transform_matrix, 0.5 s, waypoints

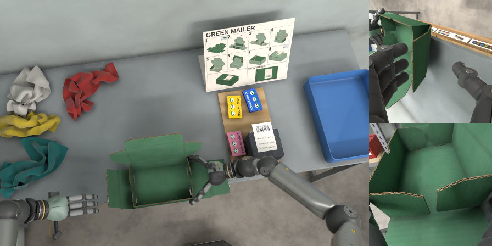R 537 53 48, 2 95 -31, 99 -5 -10, 126, tips 0 -91 136, 23 90 136, 0 89 136, -23 89 137. L 487 416 145, 0 -71 -70, 1 70 -71, 61, tips 0 40 145, 23 -38 147, 0 -39 147, -23 -39 146. Base. Camera 349 106 1302, 31 -6 -95, -17 -99 0
right matrix: 0.114 0.993 0.021 0.537 0.302 -0.055 0.952 0.053 0.947 -0.102 -0.306 0.048; gripper: 0.126; thumb: 0.000 -0.091 0.136; index: 0.023 0.090 0.136; middle: 0.000 0.089 0.136; ring: -0.023 0.089 0.137
left matrix: -1.000 0.005 0.002 0.487 0.002 0.705 -0.709 0.416 -0.005 -0.709 -0.705 0.145; gripper: 0.061; thumb: 0.000 0.040 0.145; index: 0.023 -0.038 0.147; middle: 0.000 -0.039 0.147; ring: -0.023 -0.039 0.146
base: 0.000 0.000 0.000

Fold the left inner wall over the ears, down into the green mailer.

right matrix: 0.114 0.993 0.021 0.538 0.300 -0.054 0.952 0.053 0.947 -0.102 -0.305 0.047; thumb: 0.000 -0.090 0.136; index: 0.023 0.088 0.137
left matrix: -1.000 0.008 -0.010 0.525 0.013 0.632 -0.775 0.422 0.000 -0.775 -0.632 0.114; gripper: 0.062; thumb: 0.000 0.041 0.145; index: 0.023 -0.039 0.147
